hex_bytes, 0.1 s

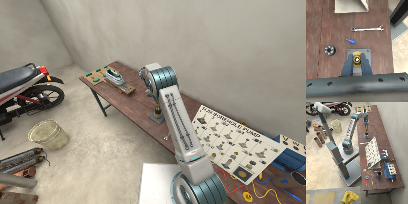R 42 599 576, 42 85 -30, -59 0 -81, 16. Base. Camera 794, 0 73 69, 100 0 0

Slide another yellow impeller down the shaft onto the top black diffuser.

7B5802877800800800FFF800800800
